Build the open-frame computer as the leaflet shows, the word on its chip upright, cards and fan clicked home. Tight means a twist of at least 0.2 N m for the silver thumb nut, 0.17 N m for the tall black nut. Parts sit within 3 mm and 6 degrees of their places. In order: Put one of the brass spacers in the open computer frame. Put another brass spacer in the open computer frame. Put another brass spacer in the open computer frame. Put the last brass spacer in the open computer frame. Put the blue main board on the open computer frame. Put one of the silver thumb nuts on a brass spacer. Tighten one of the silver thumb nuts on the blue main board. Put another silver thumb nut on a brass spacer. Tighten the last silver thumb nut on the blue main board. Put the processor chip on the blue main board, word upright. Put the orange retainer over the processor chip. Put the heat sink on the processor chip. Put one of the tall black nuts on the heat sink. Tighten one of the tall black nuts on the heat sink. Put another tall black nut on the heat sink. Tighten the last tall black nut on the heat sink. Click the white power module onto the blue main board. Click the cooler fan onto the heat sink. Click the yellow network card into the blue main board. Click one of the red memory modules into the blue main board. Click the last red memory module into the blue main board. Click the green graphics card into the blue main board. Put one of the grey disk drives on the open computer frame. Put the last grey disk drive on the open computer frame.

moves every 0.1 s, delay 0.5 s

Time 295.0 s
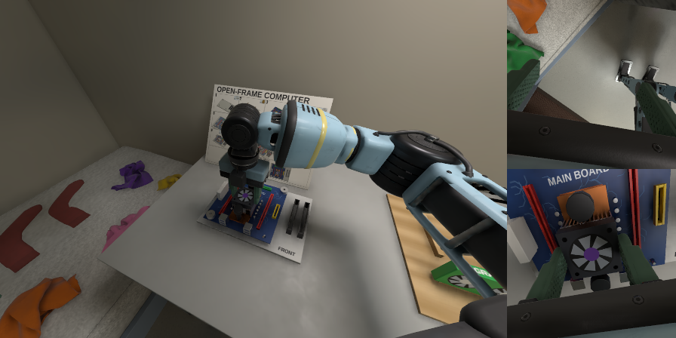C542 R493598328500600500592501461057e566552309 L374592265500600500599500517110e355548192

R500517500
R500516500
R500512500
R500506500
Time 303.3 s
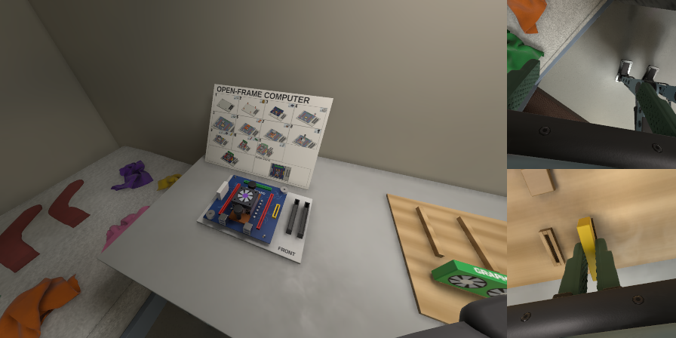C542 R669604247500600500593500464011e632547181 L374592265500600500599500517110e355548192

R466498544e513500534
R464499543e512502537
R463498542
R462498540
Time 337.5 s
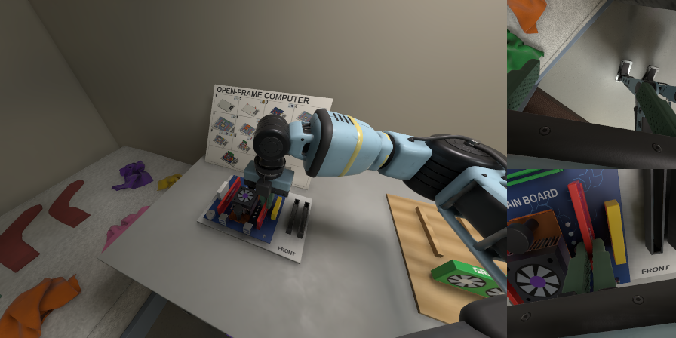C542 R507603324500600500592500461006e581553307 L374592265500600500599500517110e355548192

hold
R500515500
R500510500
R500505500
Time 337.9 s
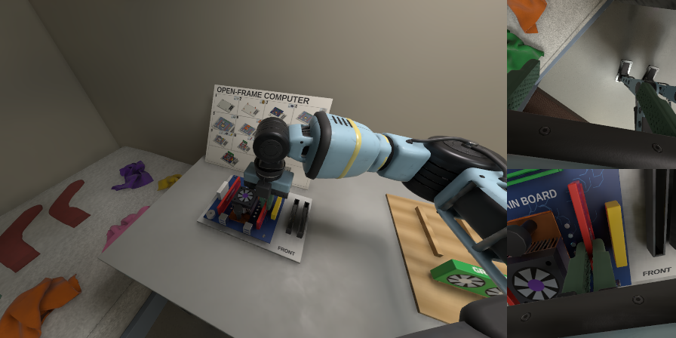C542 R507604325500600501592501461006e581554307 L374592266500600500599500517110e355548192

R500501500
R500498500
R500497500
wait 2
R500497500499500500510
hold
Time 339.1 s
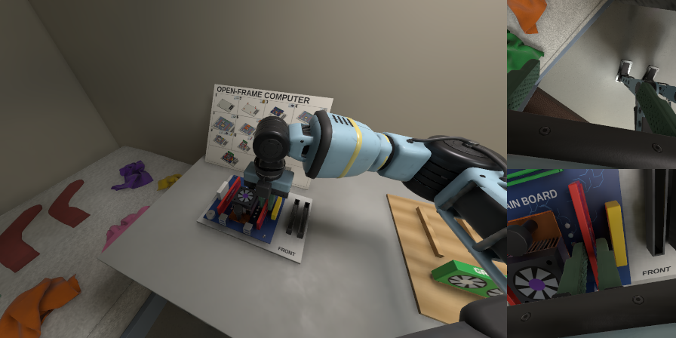C542 R507603324500600500592500461016e581553307 L374592265500600500599500517110e355548192

R500484500
R501473500500498500500e502483500
R506467501500494500500
R523470503500489500500
R540479504499485500500
R550489502499484500500
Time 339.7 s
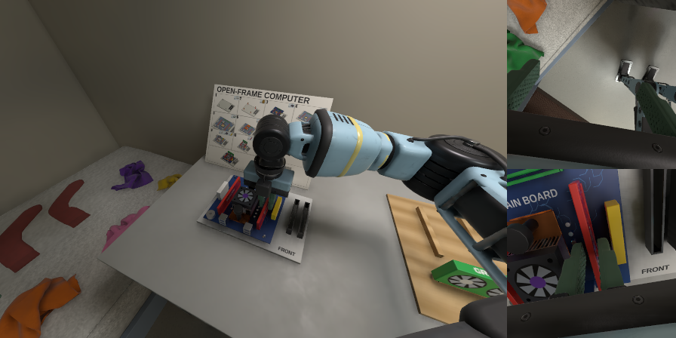C542 R507600324500600500592500461016e581552307 L374592265500600500599500517110e355548192

R552495498500483500513
R551498493500483500500e545499477
R551499489500483500500
R551499485500483500500
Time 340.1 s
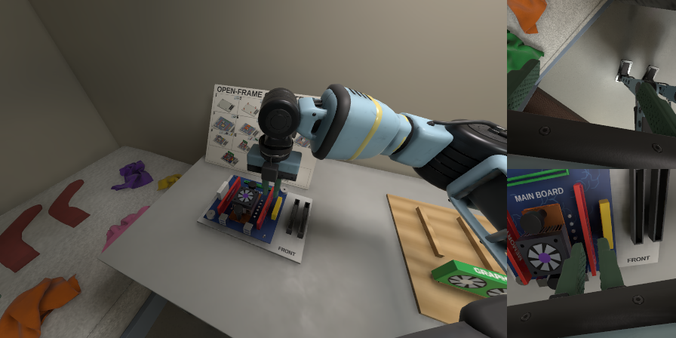C542 R514588325500600500596500472016e589546304 L374592265500600500599500517110e355548192

R550499482500483499500
R548499481500483499500
R547499479499484500500
R547499477499484500500
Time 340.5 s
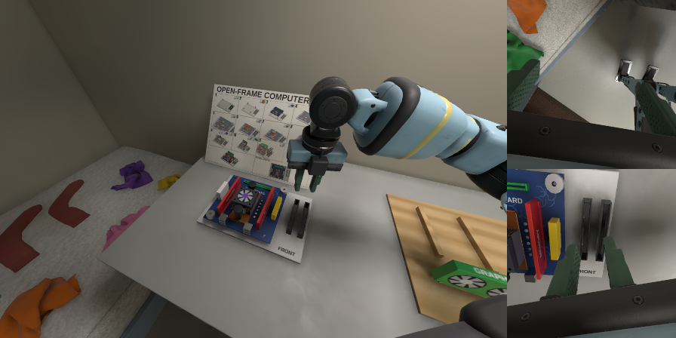C542 R536586323499600500600501497029e609546294 L374593265500600500599500517110e355548192

R547499476500483500500
R546499475500483499500
R546498473500483499500
R544499472500483500500
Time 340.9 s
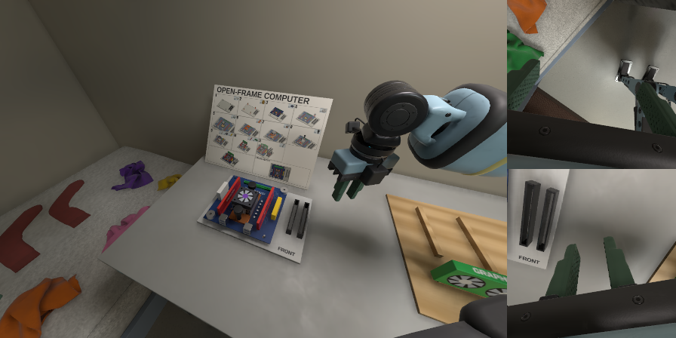C542 R558586315500600501597500523029e626547278 L374593265500600500599500517110e355548192

R544499471500483500500
R544499471499483500500e513500442
R543499470499483500500e507503443
R542499470500483500500e502504444
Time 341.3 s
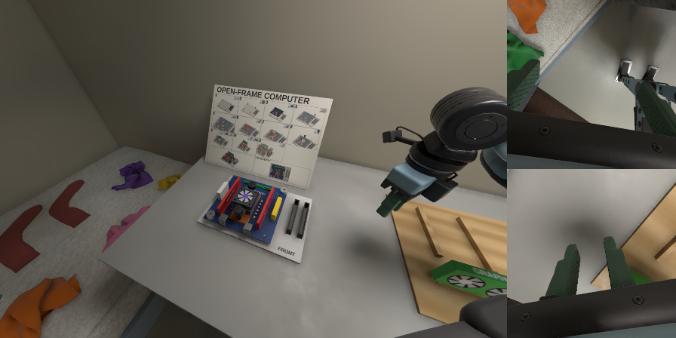C542 R578585304500600500588500547029e639547256 L374593265500600500599500517110e355548192

R540500470500483499500
R536504473500483499500
R530508477500482500500e493494455
R523512483500482500500
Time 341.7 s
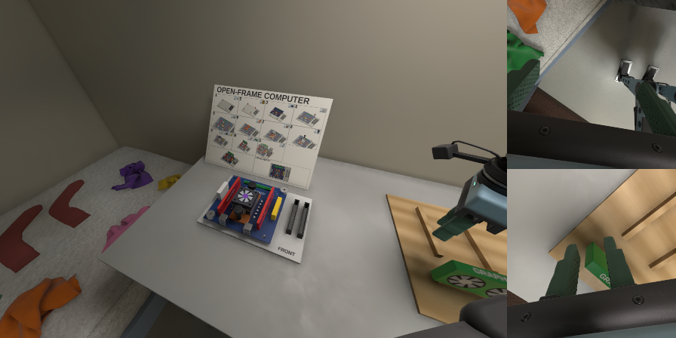C542 R597584291499600500574501567029e645547230 L374592265500600500599500517110e355548192

R515514488500484499500
R507514494500490499500
R502511499500495500500
R501507501
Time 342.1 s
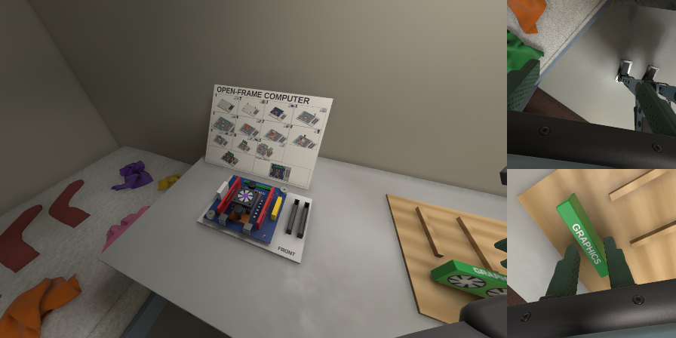C542 R614585278500600500554500584029e643547207 L374592265500600500599500517110e355548192

R500503500
R500501500
R500501500
hold
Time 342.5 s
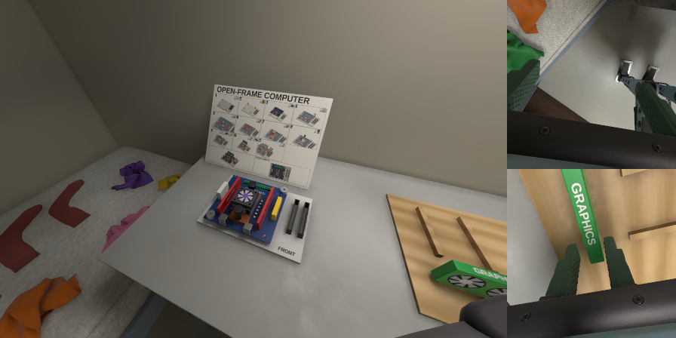C542 R619591274500600500537500593029e641546201 L374592265500600500599500517110e355548192

hold
hold
R493506502
R486512505
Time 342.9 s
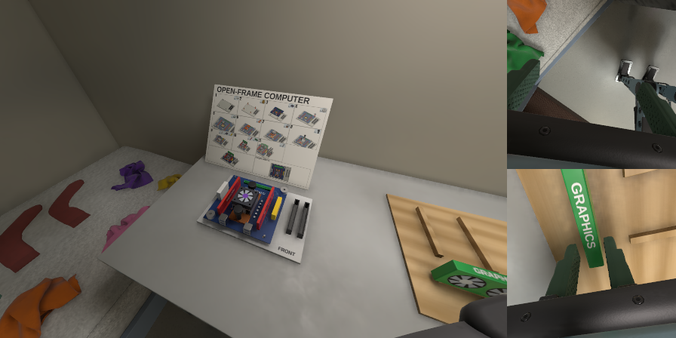C542 R619593274500600500536500593029e641546201 L374592265500600500599500517110e355548192

R485516505
R487517504e502501510
R491515503500501500500e502503507
R495511502
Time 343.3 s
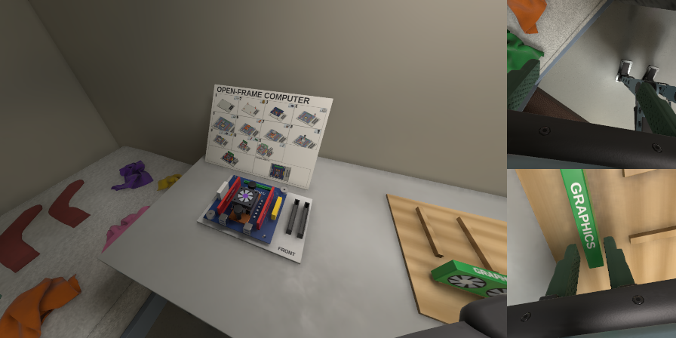C542 R618594274500600500536500593029e641546202 L374592265500600500599500517110e355548192

R498506501
hold
R500500500
R500500500500500500482
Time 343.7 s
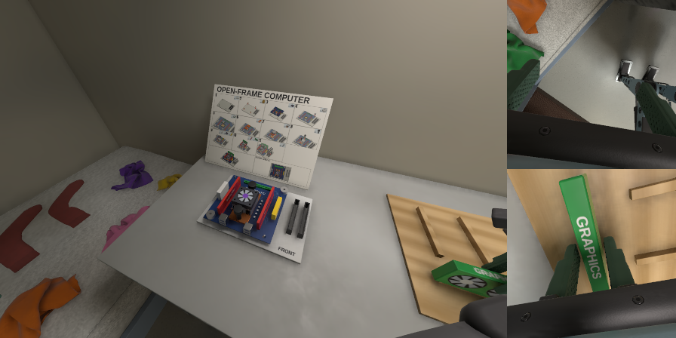C542 R613600276500600500537500593029e643546206 L374592265500600500599500517110e355548192

hold
hold
hold
hold
hold
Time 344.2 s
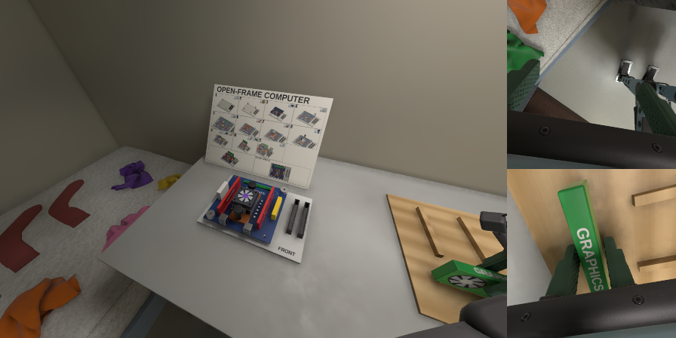C542 R612602276500600500537500593029e643546206 L374592265500600500599500517110e355548192

R500492500
R499483502
R495475507
R488471515
R478475527
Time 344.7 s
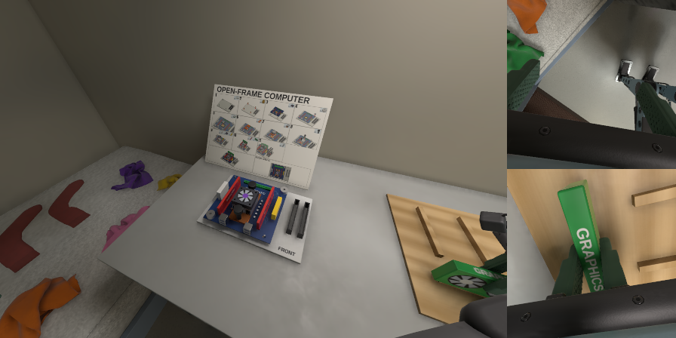C542 R612602276500600500537500593020e643546206 L374592265500600500599500517110e355548192

R471482536
R466488539
R464492539
R462494538
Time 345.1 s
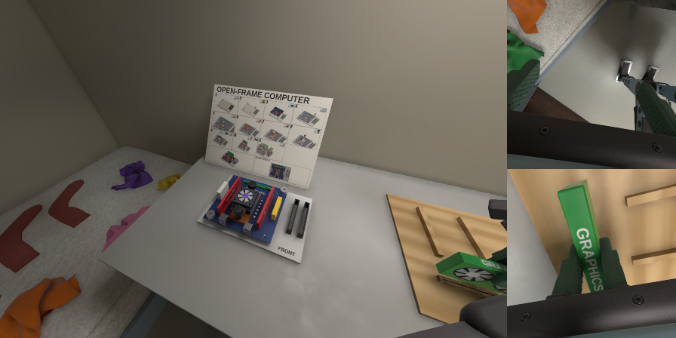C542 R610592279500600500537500593020e644545212 L374592265500600500599500517110e355548192

R461494537500501500500
R460494536e480501558 Le500501500
R460493534
R458493533
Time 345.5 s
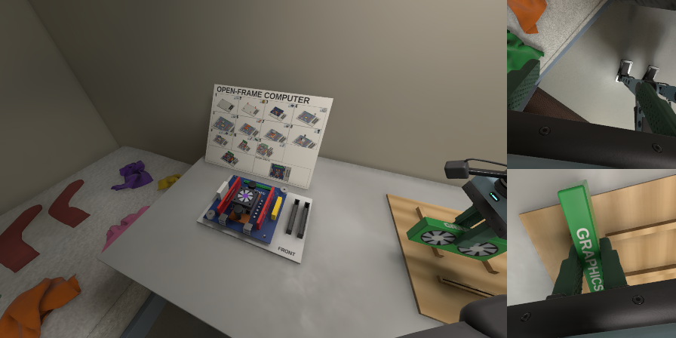C542 R596587296500600500537500593020e644546238 L374592265500600500599500517110e355548192

R457494531
R457494530
R456493529
R454494527501501500500e461495538
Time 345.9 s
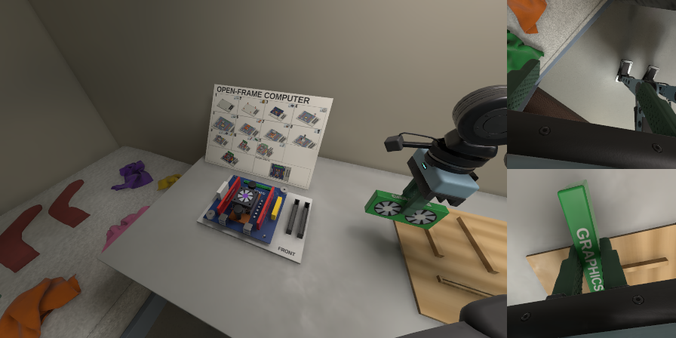C542 R579584312500600499538501593020e635547264 L374592265500600500599500517110e355548192

R453494525e461493533
R452493523e457493531
R452493522e458489526
R451494521e457483522
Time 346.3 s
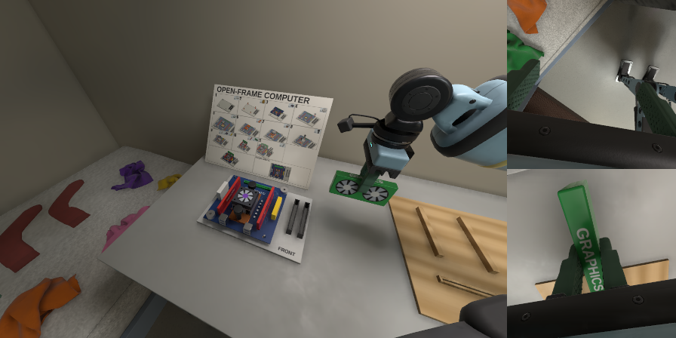C542 R560581325500600499538501593020e621547285 L374592265500600500599500517110e355548192

R451493519e454487520
R451493517e453492517
R450495516e451495514
R450499515500501500500e449496511
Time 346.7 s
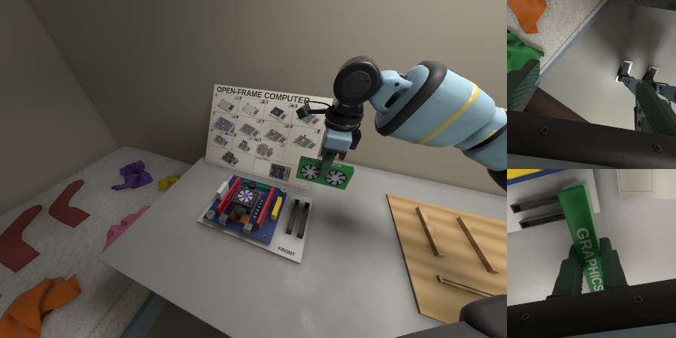C542 R539579336500600500539500592020e602543298 L374592265500600500599500517110e355548192

R453506512e453499507
R466518508e470506503
R482527505501500501500e486512502
R495531502e498517502
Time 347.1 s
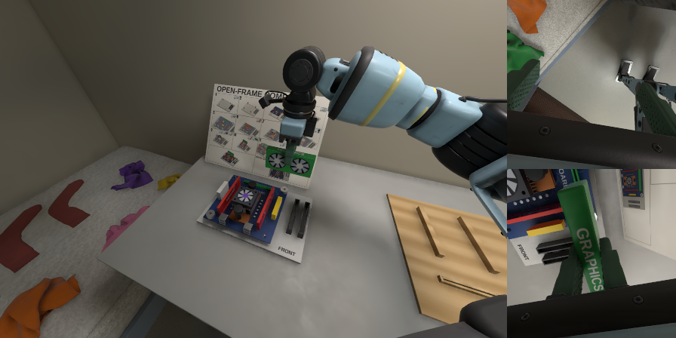C542 R517576344500600500539500592020e581538306 L374592265500600500599500517110e355548192

R499526500e502513501
R501519500
R500510500
R501507499
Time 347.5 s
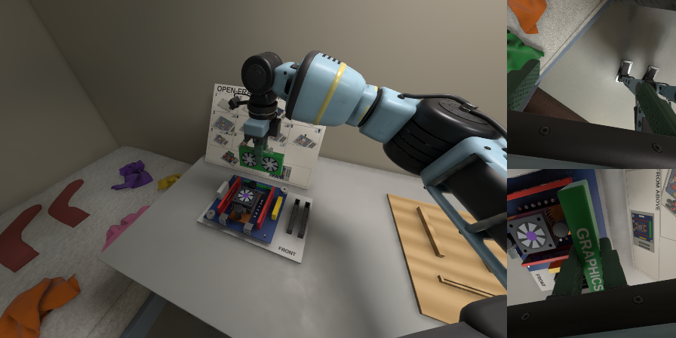C542 R503584349500600500540500592020e566541309 L374592265500600500599500517110e355548192

R500503500
hold
hold
hold
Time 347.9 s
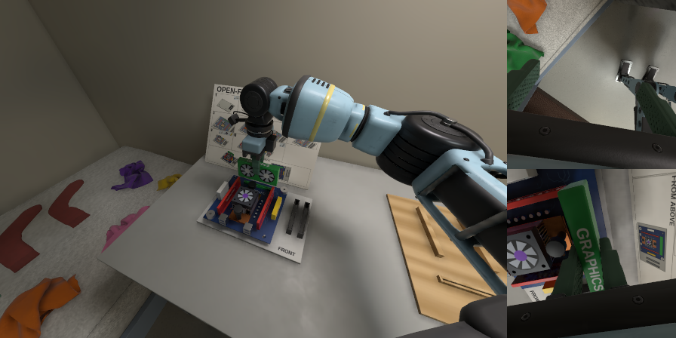C542 R502592349500600500539500592020e567546309 L374592265500600500599500517110e355548192

R500501500
R500503500
R500504500
R500503500
R500503500
R500503500
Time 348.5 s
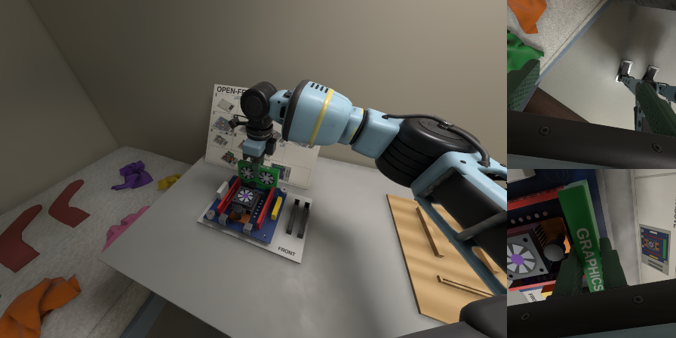C542 R502593349500600500539500592020e567546309 L374592265500600500599500517110e355548192

R500504500
R500504500
R500506500
R500508500
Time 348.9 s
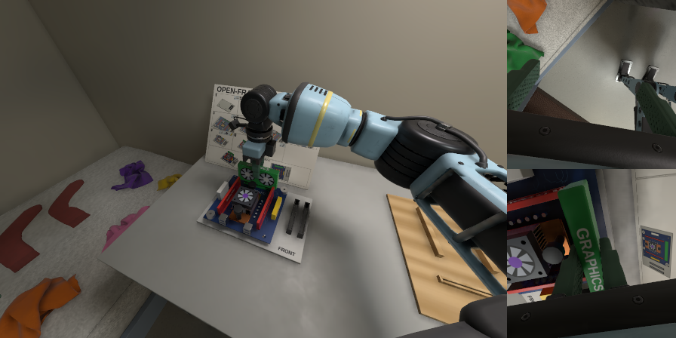C542 R502595349500600500539500592020e567547309 L374592265500600500599500517110e355548192

hold
hold
R500510500
R500514500
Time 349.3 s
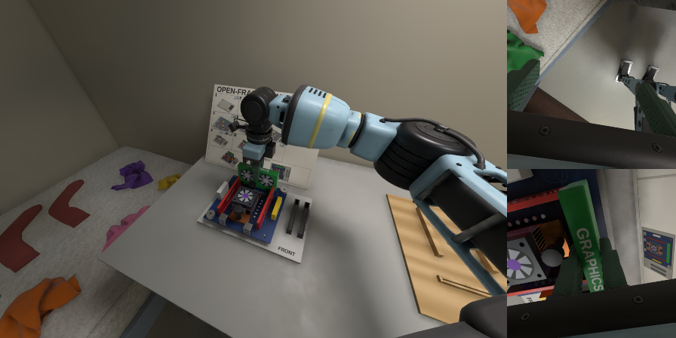C542 R502596349500600500539500592020e567548309 L374592265500600500599500517110e355548192

R500516500
R500518500
R500519500
hold
R501516500
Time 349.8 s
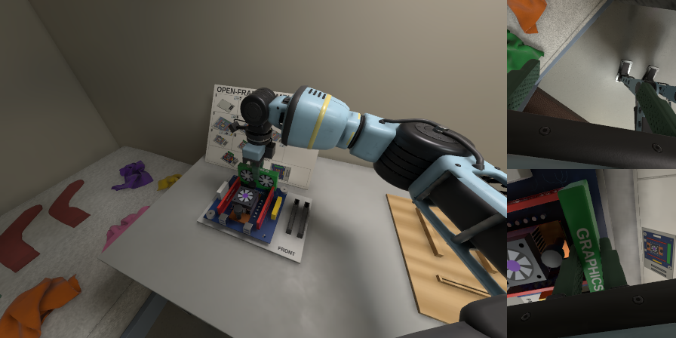C542 R502597349500600501540500592020e567548309 L374592266500600500599500517110e355548192

R501515500
R501510500
R501505500
R501501500
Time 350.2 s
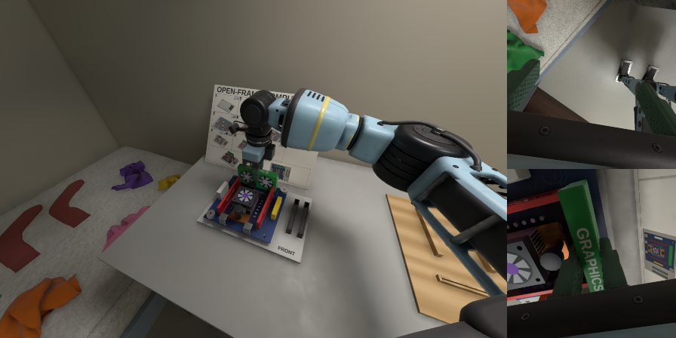C542 R502598349500600501540499592020e567549310 L374592266500600500599500517110e355548192

R501498500
R500497500
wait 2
R501497500500500499510
hold
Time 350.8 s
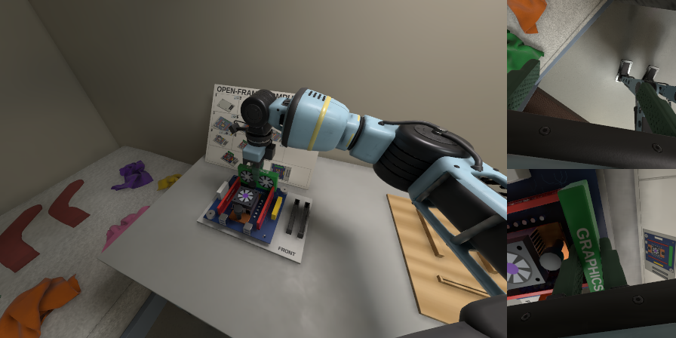C542 R502598349499600500539500592020e567549309 L374592265500600500599500517110e355548192

hold
hold
hold
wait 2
R500492499
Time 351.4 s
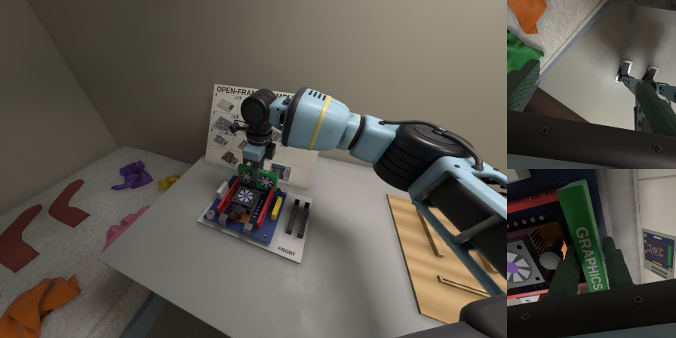C542 R502597349500600500539500592030e567548309 L374592265500600500599500517110e355548192

R500482499500501500500
R504472499500503501500e505483499
R512467497500506500500
R529472492500509500500
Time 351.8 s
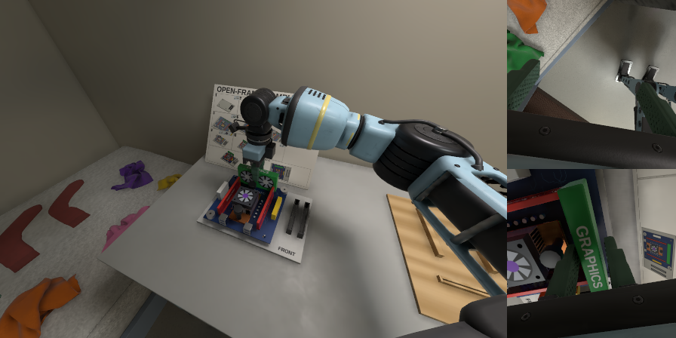C542 R502597349500600500539500592030e567548309 L374592265500600500599500517110e355548192

R544483486500511500486
R552493484500512500500
R553497484499512500500e552501485
R554500484499512500500e551501481 Le500499500
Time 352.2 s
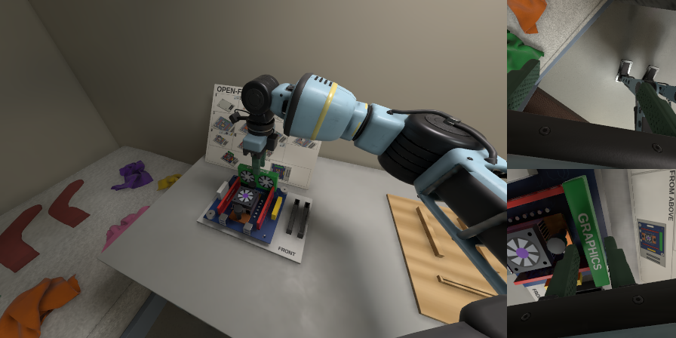C542 R505586348500600500544500590030e569542308 L374592265500600500599500517110e355548192

R554500484500512500500e549502478
R553500484500512500500e548502474
R554502483499512499500
R554500483499512499500
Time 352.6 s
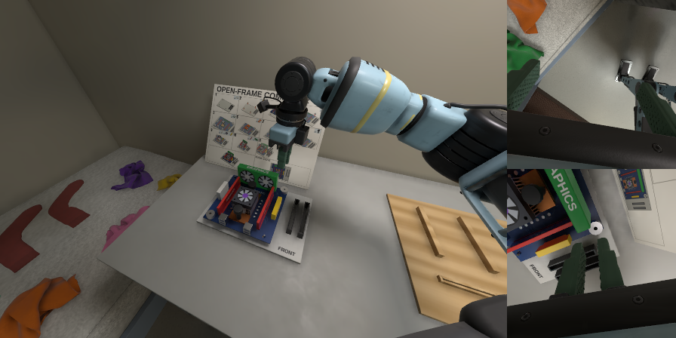C542 R525581341500600501559500581016e590541304 L374592265500600500599500517110e355548192

R553499484499512500500
R553500484499512500500
R553500484500512500500
R553500483500512500500
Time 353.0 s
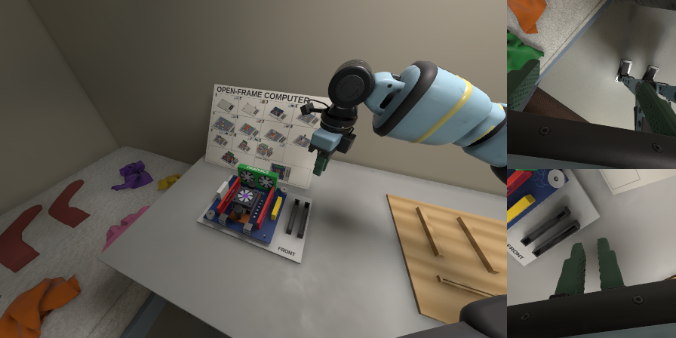C542 R549581334500600501573500569016e611542293 L374592265500600500599500517110e355548192

R553500483500512500500e528500459
R553500484499512499500
R553500484499513499500
R553500484500513500500
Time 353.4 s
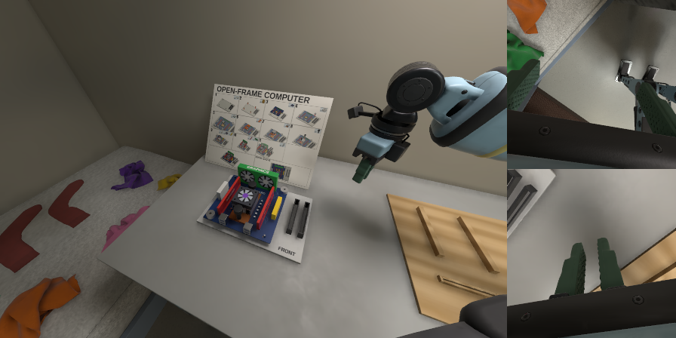C542 R572581326500600500584500554016e627544277 L374592265500600500599500517110e355548192

R554499484500512500500
R554500483500512499500
R553500484500512499500
R553500484500512500500
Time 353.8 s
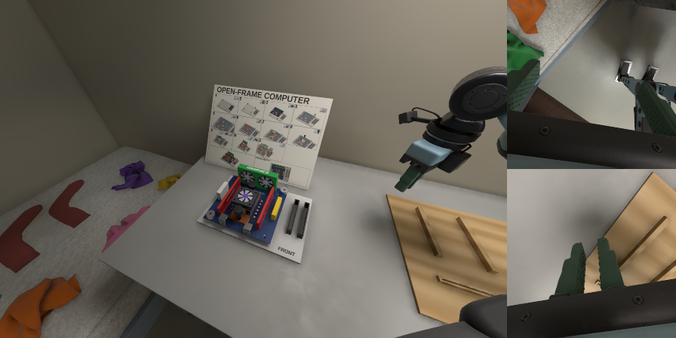C542 R595581319500600500593500537016e638546259 L374593265500600500599500517110e355548192

R553500484500512500500e506504472
R553500484500512500500e503505476
R553500484500512500500e502503479
R553500483500512499500e502503482
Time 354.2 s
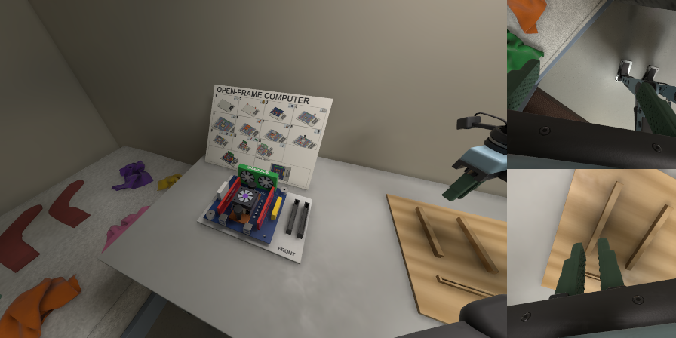C542 R618581311500600500598500519016e643547242 L374593265500600500599500517110e355548192

R552500483500512499500e500500486
R549502485500512499500e501500491
R545504486500512499500
R537507489500512500500
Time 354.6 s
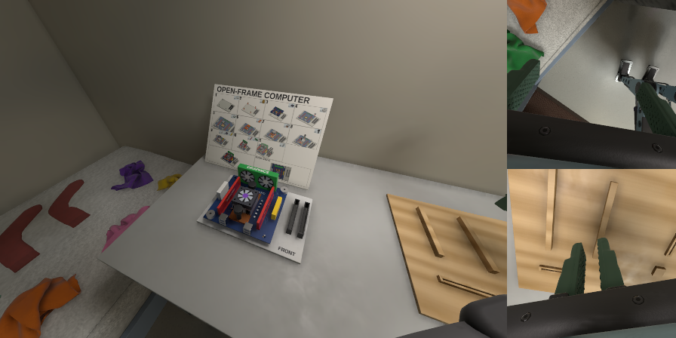C542 R642581304499600500600501501016e645548231 L374592265500600500599500517110e355548192

R529511491499512500500
R519512495500512499500
R510511497500511499500
R504507499500507499500
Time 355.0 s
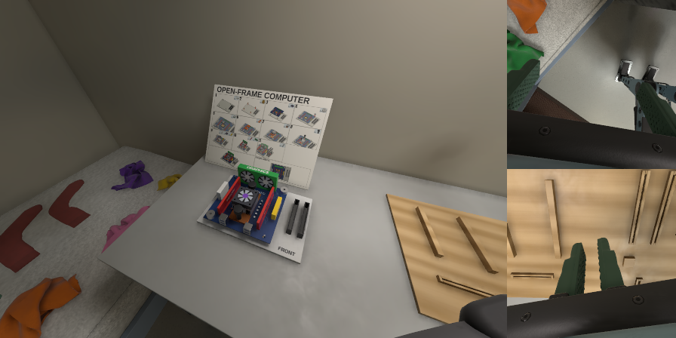C542 R663582297500600500599500483016e645549226 L374593266500600500599500517110e355548192

hold
R500500500500500500500
hold
B500499500
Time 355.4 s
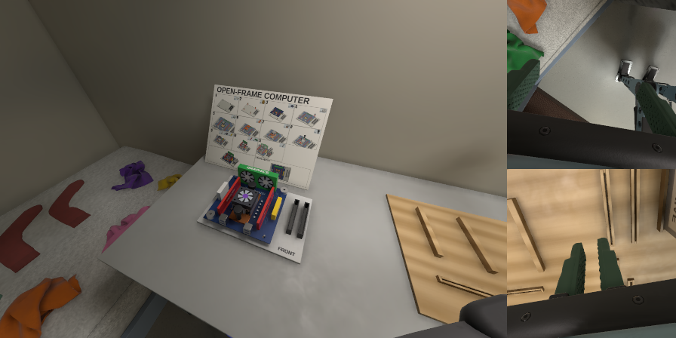C542 R672587294500600500594500466016e645548225 L374593265500600500599500517110e355548192

B497496500
B493489500
B488481500
B484475500
B482471500
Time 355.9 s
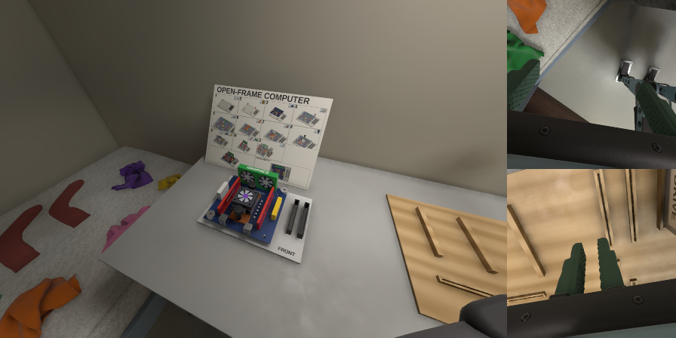C542 R673588294500600500593500464016e645548225 L374593265500600500599500517110e355548192

B481469500
B481469500
B483472500
B486476500
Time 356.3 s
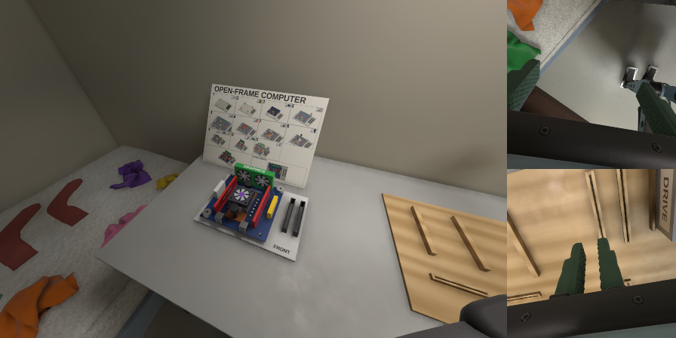C542 R673587294500600500593500464016e647548224 L374593266500600500599500517110e357548191

B490483500
B494491500
hold
hold
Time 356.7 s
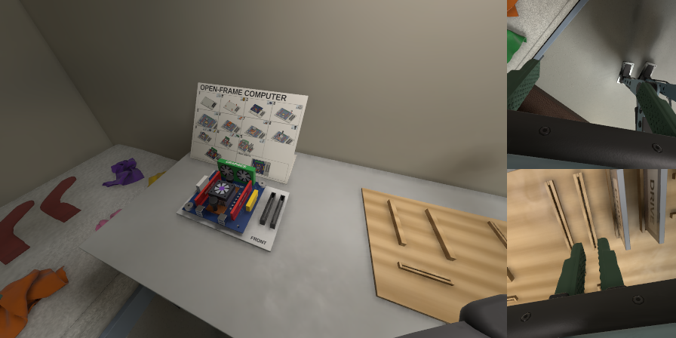C542 R672588294500600500593500464016e646549224 L374593266500600500599500517110e356548191

hold
hold
hold
hold
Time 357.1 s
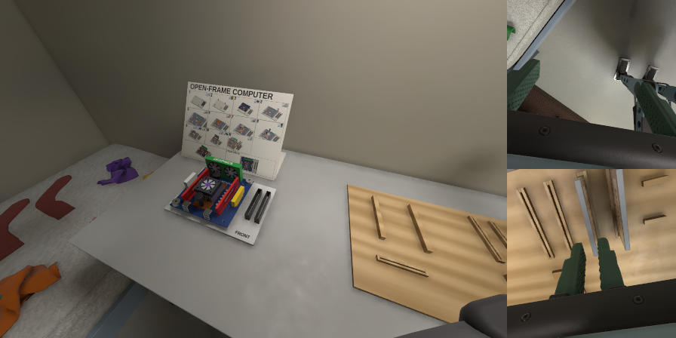C542 R672588294500600500593500464016e644549225 L374592265500600500599500517110e354548192

hold
R500505500
R501511499
R501511499
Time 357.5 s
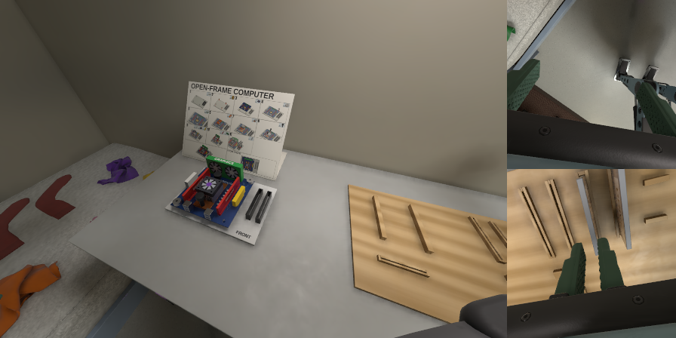C542 R672588294500600500593500464016e645548225 L374593265500600500599500517110e355548192

R500508500
R499505500
R500503500
hold
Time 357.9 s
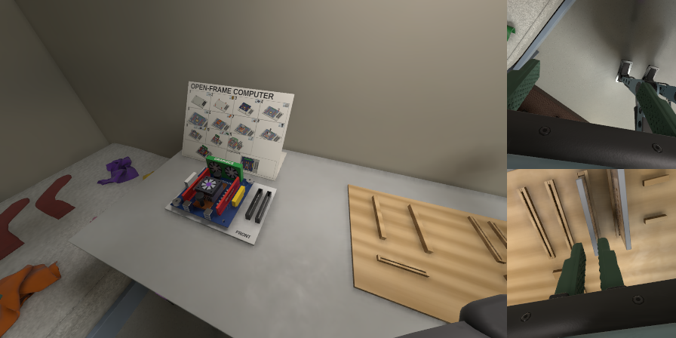C542 R673589294500600500593500464016e645549224 L374593265500600500599500517110e355548192

R500501500
hold
hold
hold
